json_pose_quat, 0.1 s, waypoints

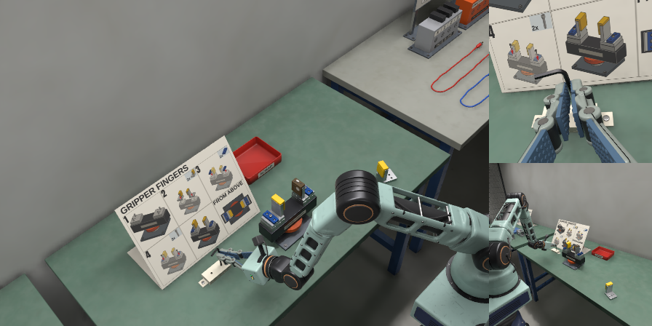R 609 356 89, 88 20 -43, 22 -98 -1, 5. Base. Camera -124 842 1426, 53 -43 -73, -68 -73 -6
{"arm": {"position": [0.609, 0.356, 0.089], "rotation": [0.063, -0.842, -0.092, -0.528], "gripper": 0.005}, "base": [0.000, 0.000, 0.000]}

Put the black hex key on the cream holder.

{"arm": {"position": [0.608, 0.356, 0.082], "rotation": [0.064, -0.841, -0.091, -0.529], "gripper": 0.000}}
